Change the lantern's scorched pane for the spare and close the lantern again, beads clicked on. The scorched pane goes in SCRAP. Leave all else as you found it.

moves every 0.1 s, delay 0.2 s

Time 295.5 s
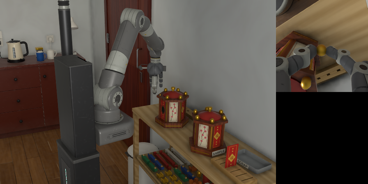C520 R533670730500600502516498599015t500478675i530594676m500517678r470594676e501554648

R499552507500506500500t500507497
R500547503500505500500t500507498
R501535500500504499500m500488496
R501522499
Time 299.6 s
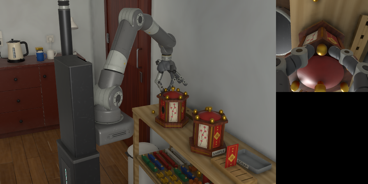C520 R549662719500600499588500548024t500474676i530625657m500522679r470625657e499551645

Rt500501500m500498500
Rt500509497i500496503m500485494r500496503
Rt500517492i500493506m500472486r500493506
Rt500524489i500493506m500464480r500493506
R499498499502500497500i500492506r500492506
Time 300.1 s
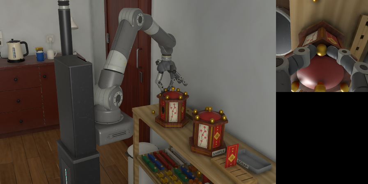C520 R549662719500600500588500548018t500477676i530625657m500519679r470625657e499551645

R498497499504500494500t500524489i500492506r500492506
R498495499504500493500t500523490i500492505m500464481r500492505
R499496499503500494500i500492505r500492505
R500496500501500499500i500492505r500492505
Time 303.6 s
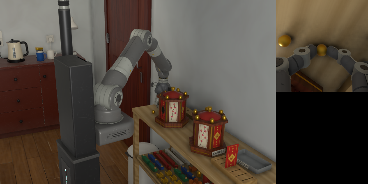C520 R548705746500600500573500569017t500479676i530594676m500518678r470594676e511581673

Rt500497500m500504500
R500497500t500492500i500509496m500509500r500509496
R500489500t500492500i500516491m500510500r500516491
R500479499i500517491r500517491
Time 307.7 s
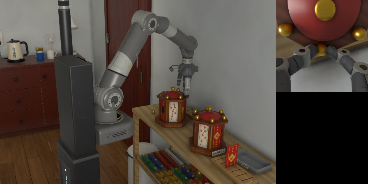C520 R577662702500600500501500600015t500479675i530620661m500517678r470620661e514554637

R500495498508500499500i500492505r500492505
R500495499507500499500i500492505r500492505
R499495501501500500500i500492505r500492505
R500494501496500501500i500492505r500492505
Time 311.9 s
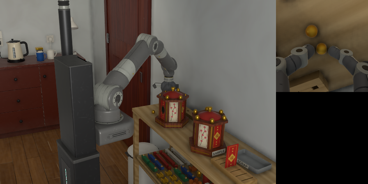C520 R557703750501600500511500599028t500472676i530597675m500524678r470597675e518586672

R501455498500480501500i500511491r500511491
R501452498499478500500i500507494r500507494
R502451495499478500500i500504497r500504497
R502453492499478500500
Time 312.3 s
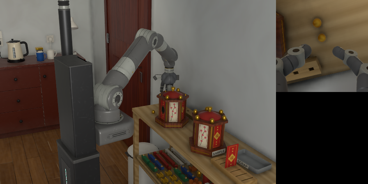C520 R557689750500600500494500600040t500468676i530619662m500531678r470619662e517579667

R505454487500478500500
R507457482500478501500
R509463474499478501500
R513472465499478500500
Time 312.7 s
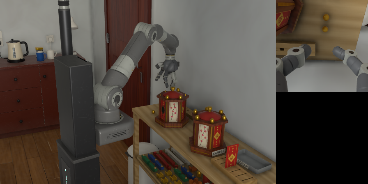C520 R558665746501600501457500590040t500467676i530625657m500531678r470625657e516570660

R515484459499478500500
R516494457499478500500
R514503462499481501500
R511508470499485501500
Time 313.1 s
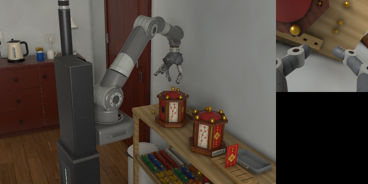C520 R564653731501600500429500570040t500467676i530625657m500531678r470625657e516561648

R506507483499491500500
hold
R500499500500500500500
R500500500
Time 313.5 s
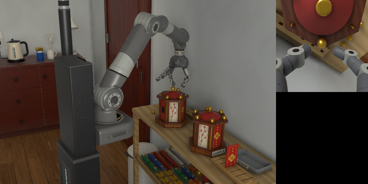C520 R568655718500600500414500552040t500467676i530625657m500531678r470625657e517557639

hold
hold
hold
R500510500t500505500m500494500
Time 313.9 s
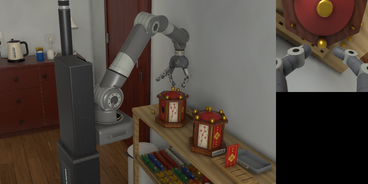C520 R568655718500600500414500551040t500467676i530625657m500531678r470625657e517557639

R500519500
R500519501t500505500m500494500
R500512501t500505500m500494500
R500505500t500505500m500494500
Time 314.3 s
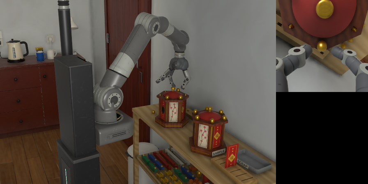C520 R568659718500600500414500551033t500470676i530625657m500527679r470625657e518558640

R500502499t500505500m500494500
Rt500505500m500494500
Rt500505500m500494500
Rt500501500m500498499
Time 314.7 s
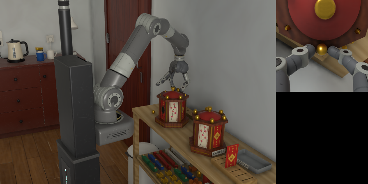C520 R568662719500600500414500552021t500476676i530625657m500520678r470625657e519558641

Rt500509497i500498502m500485494r500498502
Rt500518492i500495505m500472486r500495505
Rt500524489i500491507m500463480r500491507
R501498500502500503500i500492507r500492507
R501496499504500506500i500492506r500492506
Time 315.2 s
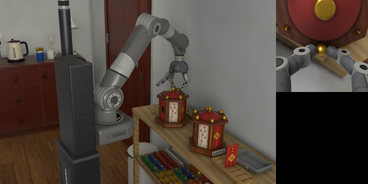C520 R568662718500600500414500552015t500479676i530623659m500517678r470623659e519558640

R502496498504500507500t500523490i500492506r500492506
R501497500503500506500i500492505r500492505
R500495501501500501500i500492505r500492505
R499494500498500496500
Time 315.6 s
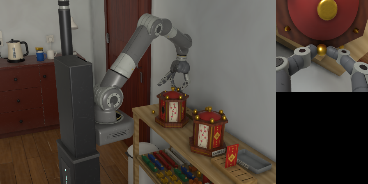C520 R568662718494600503415493551014t500479675i530613666m500517678r470613666e521559638

R499495500i500493504r500493504
R500498501499500499500
R501500500
Ri500497501r500497501
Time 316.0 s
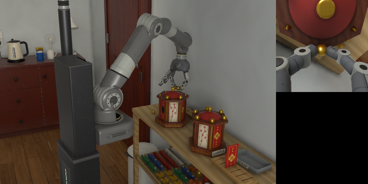C520 R568659718495600503414494551014t500480675i530604672m500517678r470604672e520558638

hold
Ri500497501r500497501
R495497504t500518493i500496502m500470486r500496502
R485491511500501499500t500515494i500496502m500475489r500496502
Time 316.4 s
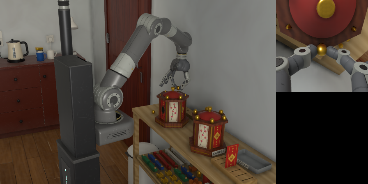C520 R568659719495600503414494551014t500480675i530599675m500517678r470599675e520558639

R474492520t500513495i500497501m500478491r500497501
R465502527499501499500t500511496m500481492
R462512530499502499500t500510497m500482493
R462518530499502499500t500509497m500484494
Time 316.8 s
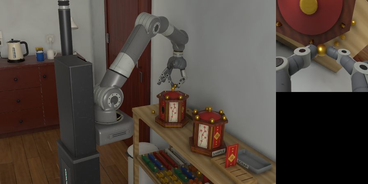C520 R562657723496600503415495552015t500479675i530594677m500517678r470594677e517557640

R465523527499502499500t500508497m500485494
R470531523500502499500
R475539519500502499500m500486495
R480543515500502499500t500508497
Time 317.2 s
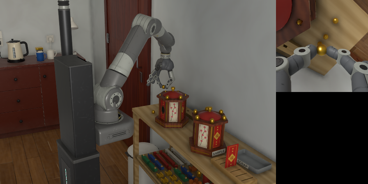C520 R546664736497600501416497555015t500479676i530594676m500517678r470594676e514560650

R486546511500502499500m500487495
R490548507
R494547504500501499500
R497543502500502499500
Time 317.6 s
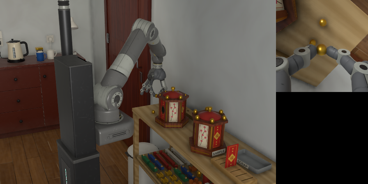C520 R537683743499600500418499558016t500479676i530594676m500518678r470594676e513568659

R499533500
R500521499
R500511499
R500505500
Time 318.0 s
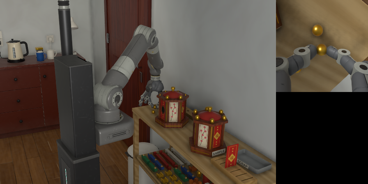C520 R535702745500600499420500559016t500479676i530594676m500518678r470594676e516576666

R500502500
hold
hold
R500500500t500504499m500494498
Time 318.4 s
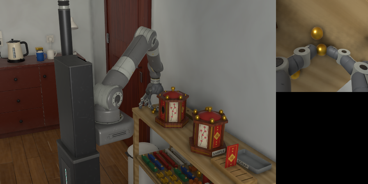C520 R535705745500600500420500559016t500479676i530594676m500518678r470594676e516578667

R501501500t500501500m500499500
Rt500498500m500501500
R500499500t500497500m500502500
Rt500496500m500503500
R500497500t500492500i500509496m500509500r500509496
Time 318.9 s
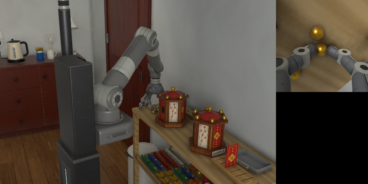C520 R535705745500600500420500559019t500477676i530594676m500519679r470594676e516578667

R500489499t500491500i500517491m500511499r500517491
R500479499t500494500i500517491m500508499r500517491
R500464499i500516489r500516489
R500452499500499500500i500515489r500515489
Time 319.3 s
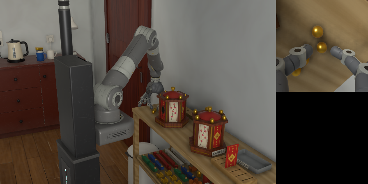C520 R535703745500600500420500559033t500471676i530602673m500527679r470602673e516577666

R501446497500498500500t500499500i500511491r500511491
R501446495i500507494r500507494
R502447493499499500500
R503447489499498500500
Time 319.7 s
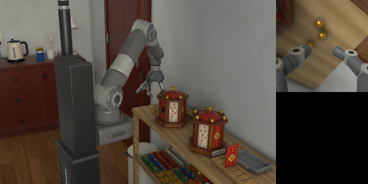C520 R535684744500600501419500558039t500468676i530621660m500530678r470621660e512568660

R504448484i500501499r500501499
R505450478499499500500
R507457470499499500500
R509465463499499501500
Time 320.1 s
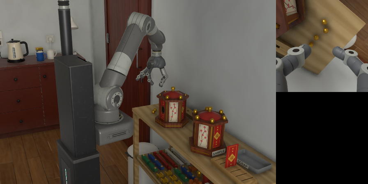C520 R537657738501600501417500556040t500467676i530624657m500530678r470624657e508558650

R512476455499498501500
R513489449
R513500447499499500500
R513506447499499500500
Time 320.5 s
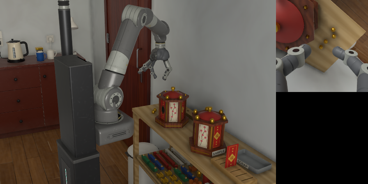C520 R541644720500600500416500554040t500467676i530624657m500530678r470624657e502548636

R513511448499499500500
R513515450499499500500
R510520459499499500500
R507523470500499500500
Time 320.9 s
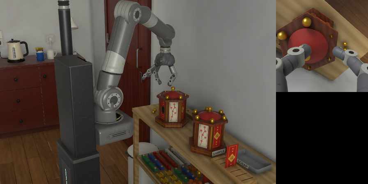C520 R546646700500600500415500553040t500467676i530624657m500530678r470624657e495542622

R504515484
hold
R500500500499500500500
hold
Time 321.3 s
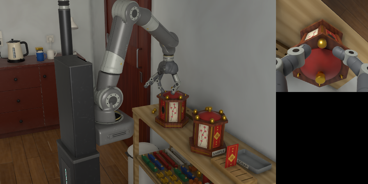C520 R549655686500600501414500551040t500467676i530624657m500530678r470624657e493540618

R500502501t500505500m500496500
R500510501
R500518501t500505500m500496500
R500518500t500505500m500496500
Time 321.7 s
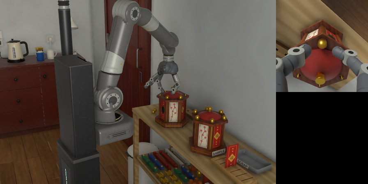C520 R549656686500600500414500551036t500469676i530624657m500529678r470624657e494540618

R499512499t500505500m500496500
R499505500t500505500m500496500
R500502500t500505500m500496500
Rt500505500m500496500
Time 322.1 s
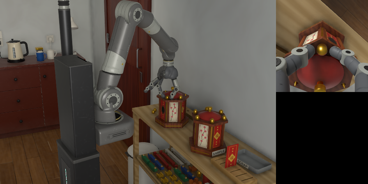C520 R549662686500600500414500551026t500475676i530624657m500524678r470624657e497542620

Rt500505500m500496500
Rt500502500m500496500
Rt500505498i500499501m500493497r500499501
Rt500514494i500495505m500479491r500495505
R500500500t500522490i500493506m500468484r500493506
